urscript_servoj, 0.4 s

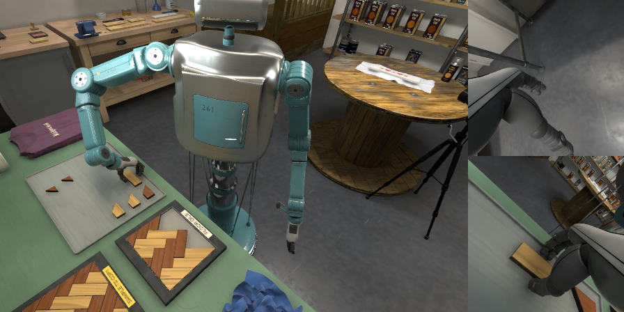R joints 31 70 -75 97 95 -72 -132, 191 -376 820, 0 0 -100, -87 50 0, 47, tips 15 16 124, 24 78 126, 6 79 125. L joints -15 14 0 55 1 -20 -1, 152 391 575, -34 24 -91, -94 -1 34, 96, tips 15 12 123, 21 -106 124, 4 -106 125. Torso joints 415. Base. Camera 886 191 1680, -74 -12 -66, -22 97 7
servoj([0.5415, 1.2187, -1.3082, 1.6969, 1.6565, -1.2504, -2.3072]) # right
rq_move(129) # right
set_thumb([0.015, 0.016, 0.124]) # right
set_index([0.024, 0.078, 0.126]) # right
set_middle([0.006, 0.079, 0.125]) # right
servoj([-0.2612, 0.2448, -0.0001, 0.9550, 0.0094, -0.3441, -0.0092]) # left
rq_move(0) # left
set_thumb([0.015, 0.012, 0.123]) # left
set_index([0.021, -0.106, 0.124]) # left
set_middle([0.004, -0.106, 0.125]) # left
set_torso([0.415])
set_base([0.000, 0.000, 0.0000])

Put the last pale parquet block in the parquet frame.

servoj([0.5413, 1.2197, -1.3082, 1.6988, 1.6554, -1.2495, -2.3060]) # right
rq_move(158) # right
set_thumb([0.015, 0.021, 0.124]) # right
set_index([0.024, 0.072, 0.126]) # right
set_middle([0.006, 0.072, 0.125]) # right
set_base([0.000, 0.000, -0.0002])
